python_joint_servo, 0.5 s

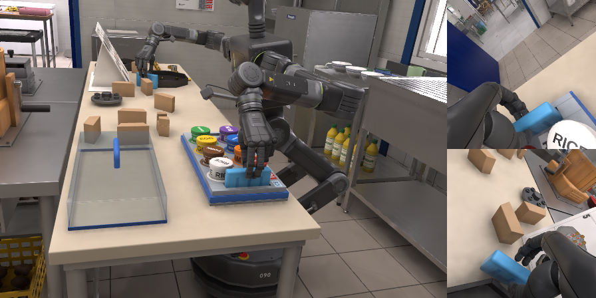R joints 89 89 -73 98 117 -70 -47, 437 -427 64, 0 0 -100, 60 80 0, 34, tips 15 23 125, 24 71 126, 7 72 125, -10 40 66, -21 39 60. L joints 112 107 -91 106 50 -100 84, 286 683 72, -2 3 -100, 5 -100 -3, 17, tips 15 -29 124, 23 -61 125, 7 -61 125, -11 -43 56, -22 -42 51. Torso joints 175. Base. Camera 585 1469 457, -26 -89 -37, -96 25 8
right.servo_j([1.552, 1.546, -1.270, 1.710, 2.043, -1.219, -0.826])
right.gripper.move(0.034)
right.move_thumb(0.015, 0.023, 0.125)
right.move_index(0.024, 0.071, 0.126)
right.move_middle(0.007, 0.072, 0.125)
right.move_ring(-0.010, 0.040, 0.066)
right.move_little(-0.021, 0.039, 0.060)
left.servo_j([1.952, 1.872, -1.596, 1.842, 0.866, -1.741, 1.458])
left.gripper.move(0.017)
left.move_thumb(0.015, -0.029, 0.124)
left.move_index(0.023, -0.061, 0.125)
left.move_middle(0.007, -0.061, 0.125)
left.move_ring(-0.011, -0.043, 0.056)
left.move_little(-0.022, -0.042, 0.051)
torso.move(0.175)
base.move(0.000, 0.000, 0.000)

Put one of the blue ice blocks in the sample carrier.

right.servo_j([1.550, 1.546, -1.271, 1.708, 2.044, -1.217, -0.829])
right.gripper.move(0.004)
right.move_thumb(0.015, 0.033, 0.125)
right.move_index(0.024, 0.058, 0.126)
right.move_middle(0.007, 0.061, 0.125)
left.servo_j([1.962, 1.848, -1.531, 1.844, 0.882, -1.792, 1.404])
left.gripper.move(0.024)
left.move_thumb(0.015, -0.025, 0.124)
left.move_index(0.023, -0.066, 0.125)
left.move_middle(0.007, -0.066, 0.126)
left.move_ring(-0.011, -0.043, 0.055)
left.move_little(-0.021, -0.042, 0.051)
